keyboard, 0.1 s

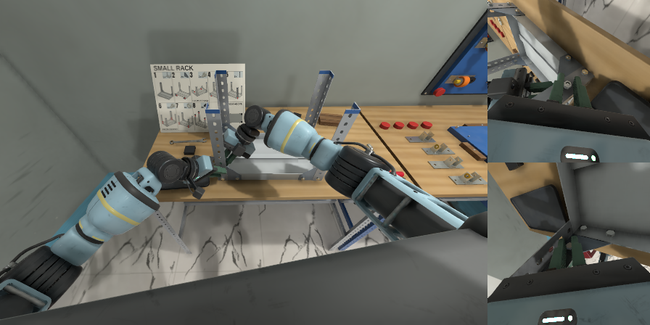R -76 496 431, -59 77 -24, 79 61 0, 12. L -83 502 393, 59 68 44, -75 66 0, 18. Base. Head -10 49. Camera 576, 0 75 66, 100 0 0

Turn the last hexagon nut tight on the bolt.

R> x12
